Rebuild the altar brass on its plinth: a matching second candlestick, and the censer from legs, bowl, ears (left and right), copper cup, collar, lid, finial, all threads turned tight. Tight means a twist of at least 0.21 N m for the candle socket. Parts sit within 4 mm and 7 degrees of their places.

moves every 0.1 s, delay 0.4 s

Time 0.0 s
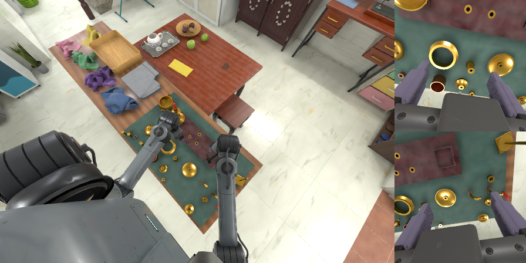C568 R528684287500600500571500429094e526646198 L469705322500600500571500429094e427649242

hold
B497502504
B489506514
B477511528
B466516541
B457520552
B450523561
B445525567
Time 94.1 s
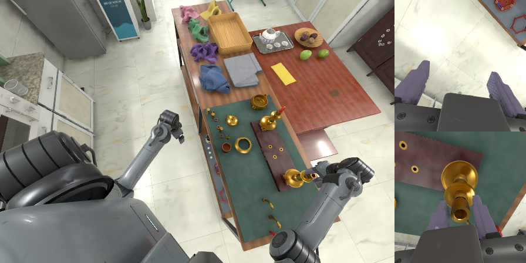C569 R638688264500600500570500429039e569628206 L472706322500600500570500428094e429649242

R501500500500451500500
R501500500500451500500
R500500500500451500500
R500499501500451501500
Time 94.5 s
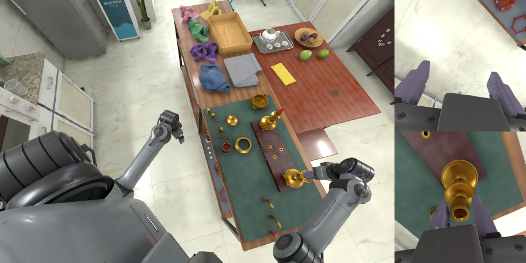C569 R638688264500600500600500497039e571627205 L472706322500600500570500428094e429649242

R500500501500450501500
R500500500500450500500
R500500499500451500500
R500500500500451500500
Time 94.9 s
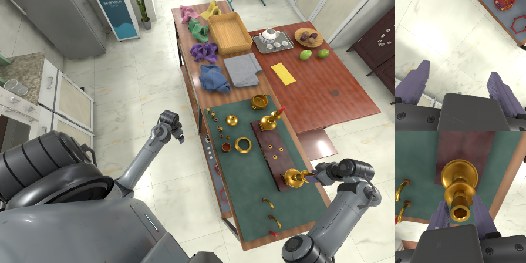C569 R638688264500600500574500567039e576623204 L472706322500600500570500428094e429649242

R501499501500451500500
R500500500500451501500
R500500500500451501500
R500500500500451500500e505491502
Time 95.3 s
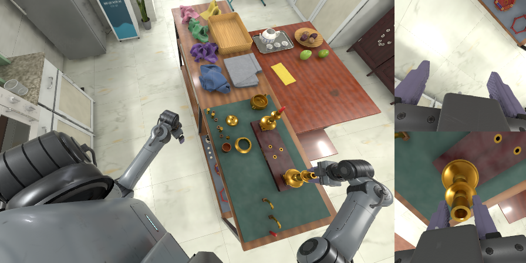C569 R638688264500600500507500600039e582616205 L472706322500600500570500428094e429649242

R500499500500452500500
R499500500500459500500
R501499500501468500461
R500500500500480500500
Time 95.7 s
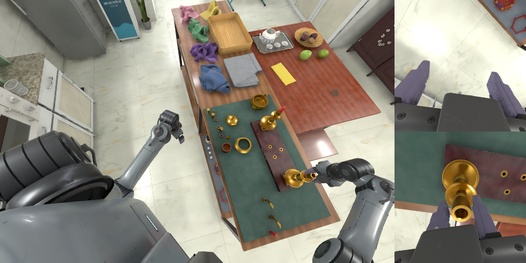C569 R638688264500600500436500577039e587609206 L472706322500600500570500428094e429649242

R500501500500491500500
hold
hold
R500499500
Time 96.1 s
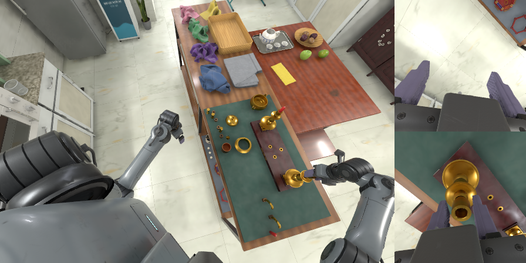C569 R638688264500600500403500525039e589606206 L472706322500600500570500428094e429649242

hold
hold
hold
hold
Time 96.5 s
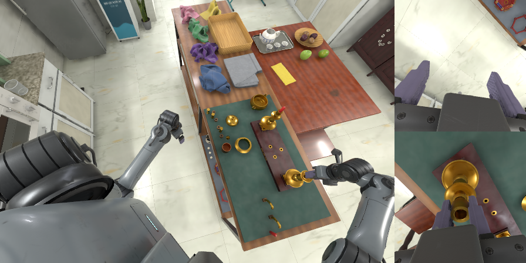C569 R638688264500600500401500517028e589605206 L472706322500600500570500428094e429649242

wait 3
R501498500500513500500
R501498500500527500500
R501498501500538500500
R501498501500546500500e495510498
R501499500500549500500
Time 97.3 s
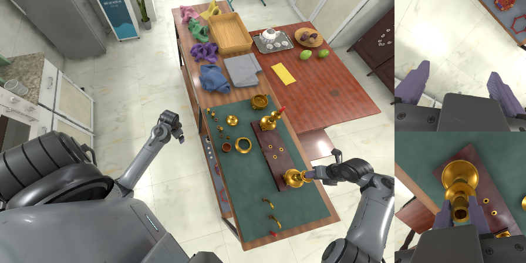C569 R638688264500600500402500520028e589605206 L472706322500600500570500428094e429649242

R502499500500549500500
R502499500500550500500e491513498
R501499500500550500500
R501499500500550499500
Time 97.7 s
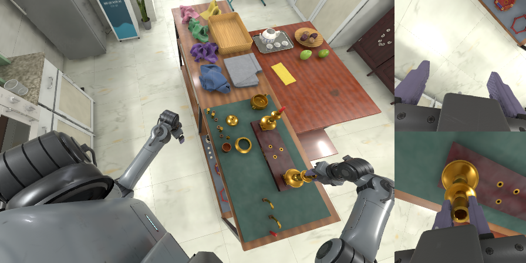C569 R638688264500600500432500573028e587608206 L472706322500600500570500428094e429649242

R501499500500550499500
R501499500500550500500
R501499500500550500500
R501499500500549500500
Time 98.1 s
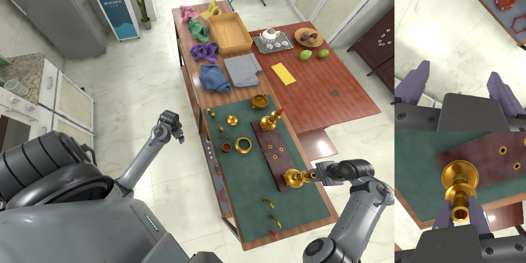C569 R638688264500600500501500600028e584614205 L472706322500600500570500428094e429649242

R500499500500549499500
R501499500500550499500
R501499500500550500500
R501499500500549500500
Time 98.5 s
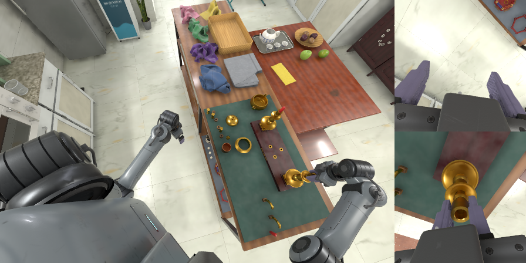C569 R638688264500600500571501571028e578620205 L472706322500600500570500428094e429649242

R501499500500549500500
R501499500500550500500
R501499500500550500500
R500499500500549499500
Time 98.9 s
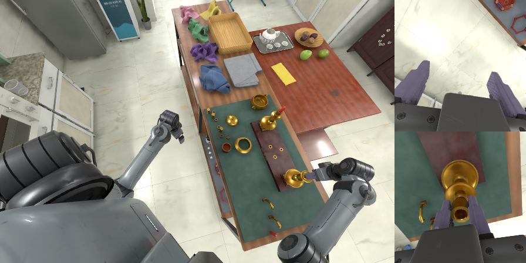C569 R638688264500600500600500502028e573625205 L472706322500600500570500428094e429649242

R500499500500549499500
R501499500500550500500
R501499500500550500500
R501499500500550500500
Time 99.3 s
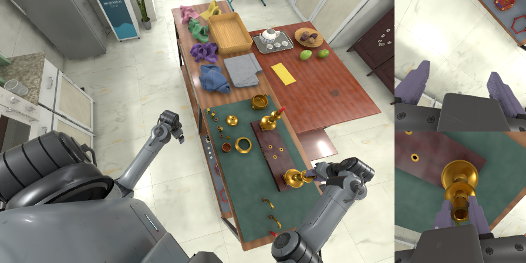C569 R638688264500600500573500432028e570627206 L472706322500600500570500428094e429649242

R501499501500550500500
R501499501500549500500
R501499500500549499500
R501499500500550499500
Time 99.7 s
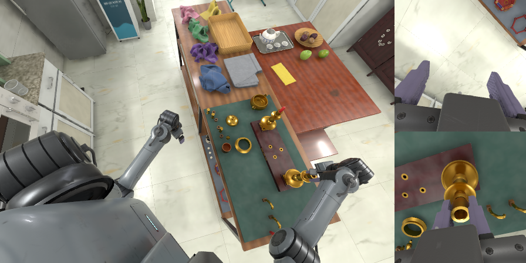C569 R638688264500600500505500400028e568627208 L472706322500600500570500428094e429649242

R501499501500550500500
R501499501501549500500
R501499501500549499500
R501499500500550499500
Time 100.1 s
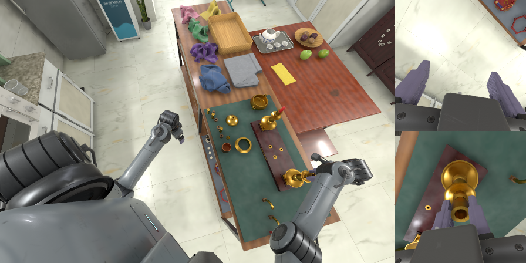C569 R638688264500600500435500424028e568624212 L472706322500600500570500428094e429649242

R501499500500550500500
R501499501500550500500
R501499500500549500500
R501499500500549500500
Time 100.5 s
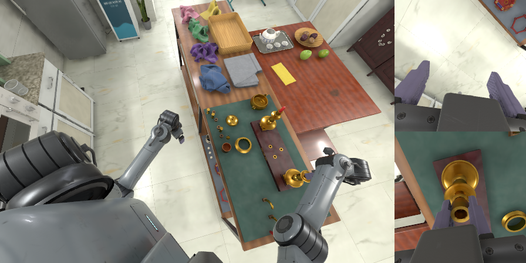C569 R638688264500600500400500491028e569618218 L472706322500600500570500428094e429649242

R501499500500550500500
R501499500500550500500
R501499500500548500500
R501499500500541500500
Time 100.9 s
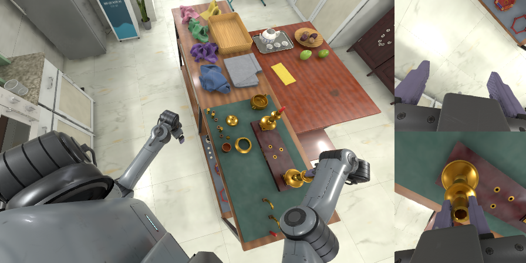C569 R638688264500600500422500562028e571611224 L472706322500600500570500428094e429649242

R501499500500532500500e501497501
R500499500500518500500
hold
hold
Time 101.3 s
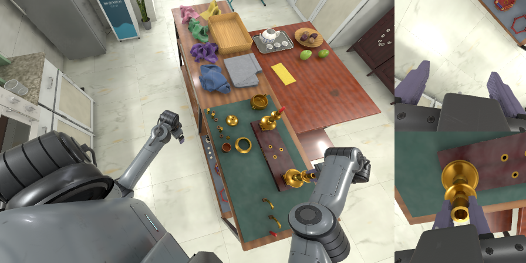C569 R638688264500600500484500599028e573605226 L472706322500600500570500428094e429649242

R501499500500500500512
hold
hold
hold
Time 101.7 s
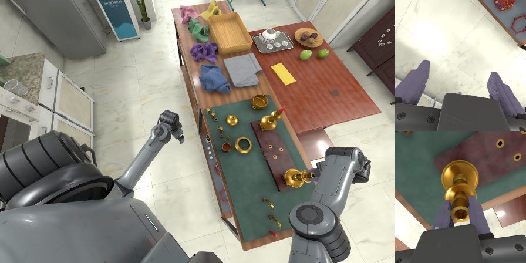C569 R638688264500600500507500600028e573604226 L472706322500600500570500428094e429649242

hold
hold
R500500500500498500500
R500500500500487500500
R500500500500474500500
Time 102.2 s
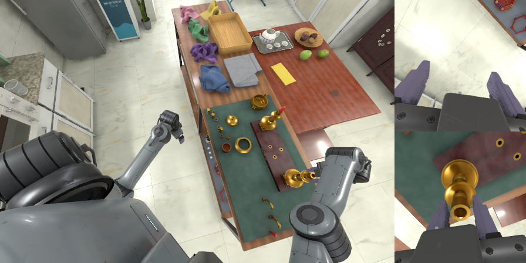C569 R639688264500600500507500600040e574604226 L472706322500600500570500428094e429649242

R500501500500461500500
R500501500500452500500
R499500500500449500500
R500500500500448500500
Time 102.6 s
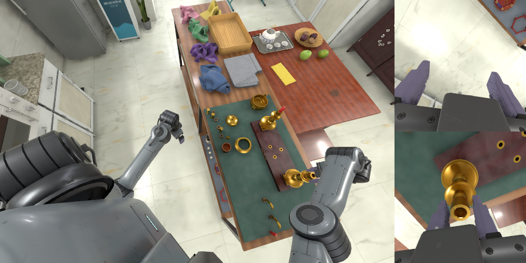C569 R639688264500600500498500600040e573604226 L472706322500600500570500428094e429649242

R500501500500448500500e495516492
R500500500500449500500
R499500500500448500500
R500500500501448500500
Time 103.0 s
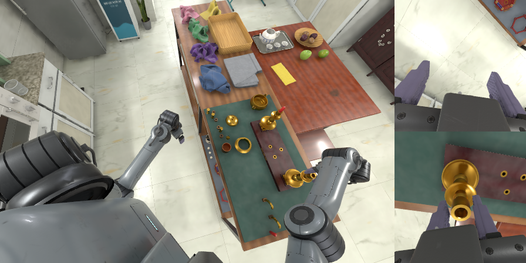C569 R638688264500600500436500577040e572608225 L472706322500600500570500428094e429649242

R500500500500449500500e496519484
R500500500500449500500
R499501500500449501500
R500500500500449501500
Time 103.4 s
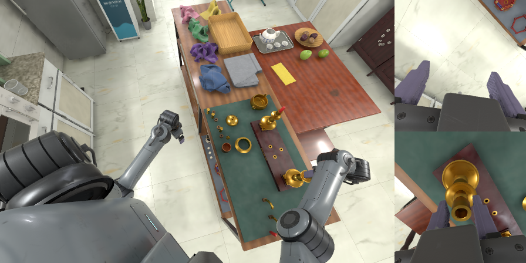C569 R638688264501600500400501507040e570615221 L472706322500600500570500428094e429649242

R501500500501448500500
R501500499501449500500
R499500499500449500500
R500500500500449500500
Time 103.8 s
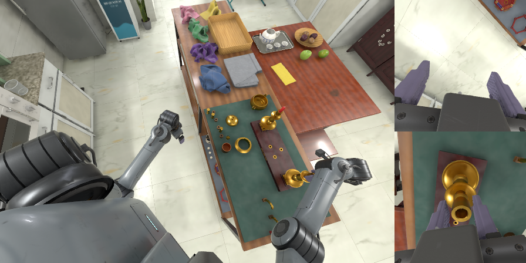C569 R638688264500600500425500434040e568622215 L472706322500600500570500428094e429649242

R500501500501449500500
R500500500501449501500
R500500500500449500500
R501500500500449500500
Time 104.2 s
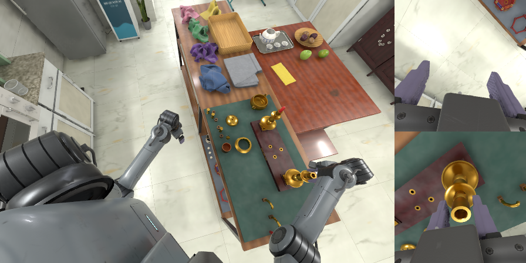C569 R638688264500600500495500400040e568626209 L472706322500600500570500428094e429649242

R500500500500449500500
R500499500500448500500
R500500500500448500500
R501500500500449501500
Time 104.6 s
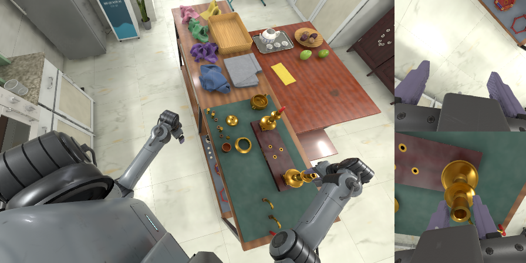C569 R638688264500600500567500426040e568628206 L472706322500600500570500428094e429649242

R501500500500449501500
R500499501501449500500
R499500501501449500500
R500500500500449500500
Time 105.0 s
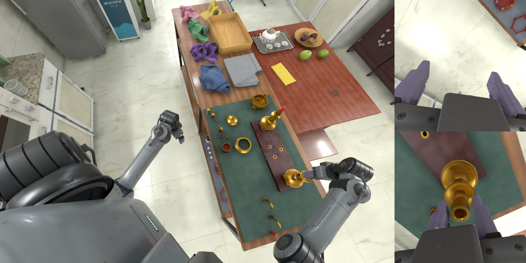C569 R638688264500600500600500496040e571627205 L472706322500600500570500428094e429649242

R501499500500449500500
R501500500500448500500
R500500500500449500500
R500500500500449501500e512485502
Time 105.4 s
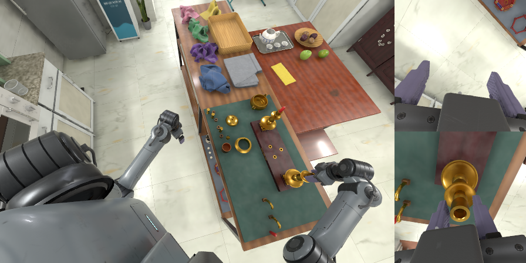C569 R638688264500600500573500568040e576622204 L472706322500600500570500428094e429649242

R500500500500449501500
R500500500500450500500
R500499500500457500500
R500500500500467500461
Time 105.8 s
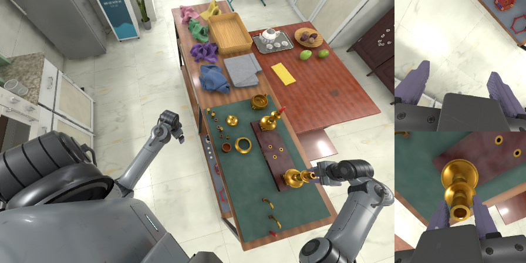C569 R638688264501600500502500600040e583615204 L472706322500600500570500428094e429649242

R500500500500480500500
R500500500500491500500
hold
hold
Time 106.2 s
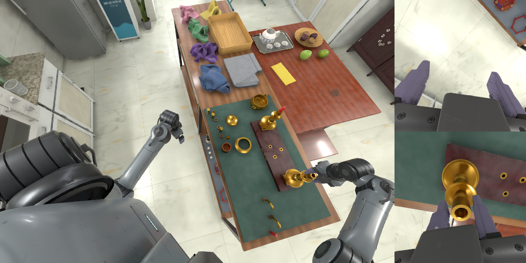C569 R638688264500600500434500575040e587609206 L472706322500600500570500428094e429649242

hold
hold
hold
R501500500500513500500
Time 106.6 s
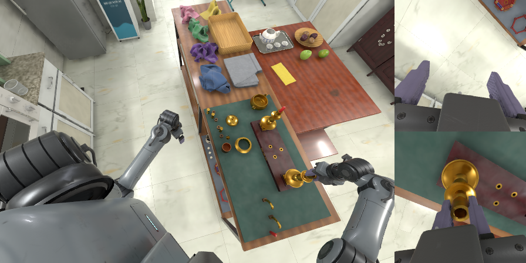C569 R638688264500600500421500561028e588608206 L472706322500600500570500428094e429649242

R501500500500527500500
R500500500500539500500
R500500500500547500500e491515497
R500500500500549500500
R500500500500550500500
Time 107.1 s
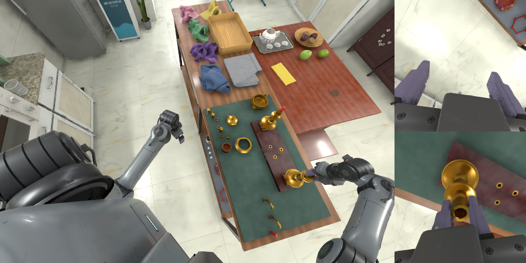C569 R638688264500600500426500567028e588608206 L472706322500600500570500428094e429649242

R501500500500551500500
R500500500500550500500
R500500500500550500500
R500500500500550500500
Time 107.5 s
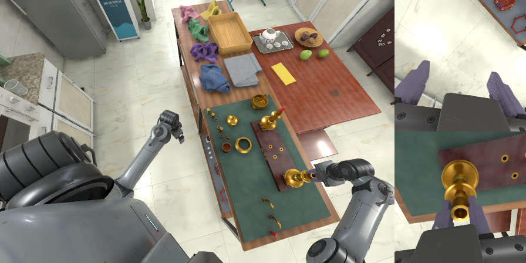C569 R638688264500600500484500599028e584613205 L472706322500600500570500428094e429649242

R500500501500550500500
R501500501500550500500
R500500501500550500500
R500500501500550499500
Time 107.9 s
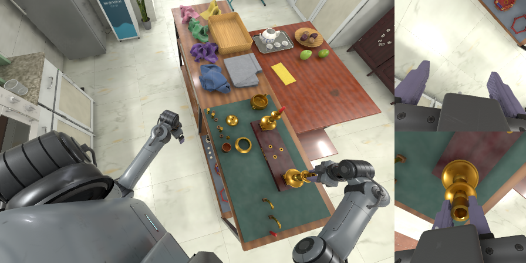C569 R638688264500600500558500582028e579620205 L472706322500600500570500428094e429649242

R500500501500551499500
R501500501500550500500
R501500501500550500500
R501500501500550500500
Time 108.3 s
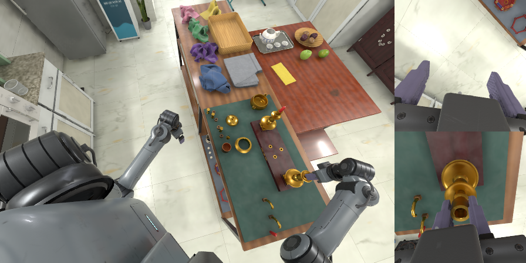C569 R638688264499600500598501518028e573625205 L472706322500600500570500428094e429649242

R500500501500550499500
R501500501500550499500
R501500501500550499500
R501500501500550500500
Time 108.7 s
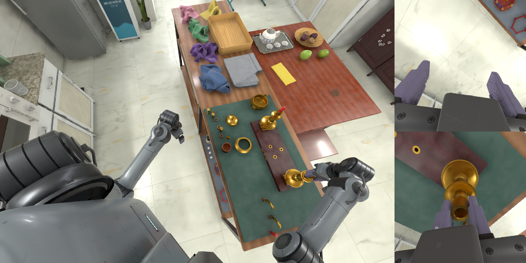C569 R638688264499600500583500444028e570627206 L472706322500600500570500428094e429649242

R501500500500550500500
R501500500500550499500e500492512
R501500500500551499500
R501500500500551500500
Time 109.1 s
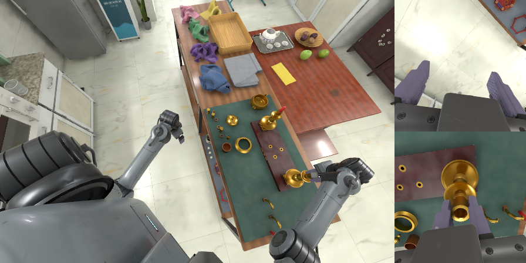C569 R638688264500600500520500402028e568627208 L472706322500600500570500428094e429649242

R502500500500550500500
R501500500500550500500
R501500500500550499500
R501500500500551499500
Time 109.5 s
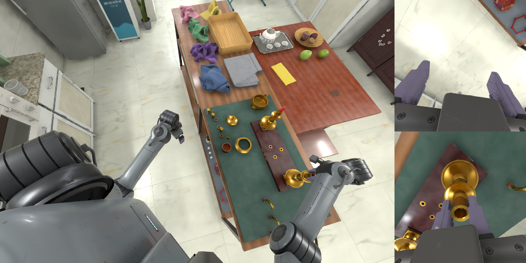C569 R638688264500600500445500416028e568624212 L472706322500600500570500428094e429649242

R501500500500551500500
R501500501500549500500
R501500501500542499500
R501500500500533499500
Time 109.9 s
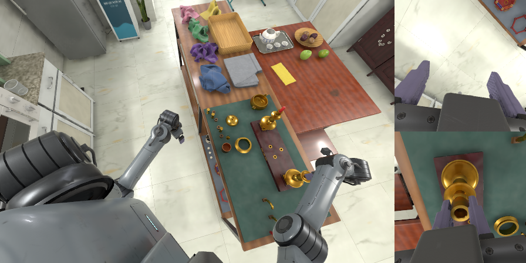C569 R638688264500600500403500478028e569618219 L472706322500600500570500428094e429649242

R501500499500519500500
hold
hold
R501500500500515500500e501498500
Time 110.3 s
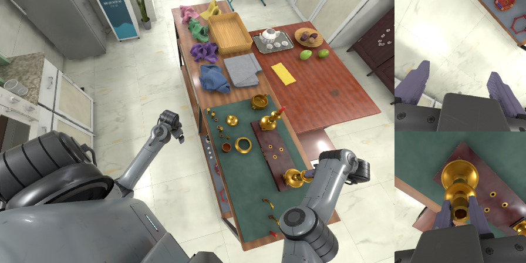C569 R638688264500600500412500547028e571611224 L472706322500600500570500428094e429649242

R501500500500528500500
R501500499500521500500
hold
hold
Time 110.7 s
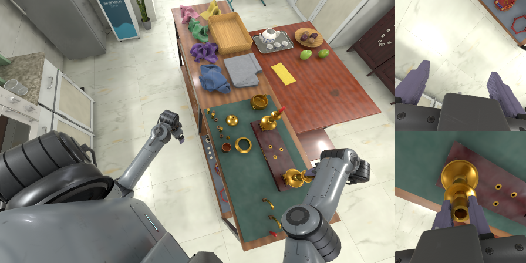C569 R638688264500600500421500561028e571609224 L472706322500600500570500428094e429649242

R501499499500517500500
R501499499499532500500
R501500500499537500500
R501499500500534500500
